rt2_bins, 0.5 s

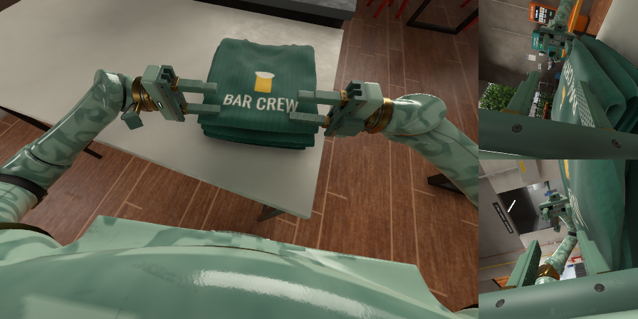R 454 -80 117, 3 100 -3, 1 -3 -100, 48. L 451 99 115, 5 -100 -1, 0 1 -100, 49. Base. Head 8 66. Camera 209 8 372, 40 6 -91, 14 -99 0

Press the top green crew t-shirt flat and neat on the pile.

0 128 128 119 128 128 128 144 128 128 119 128 128 128 141 128 128 128 128 128
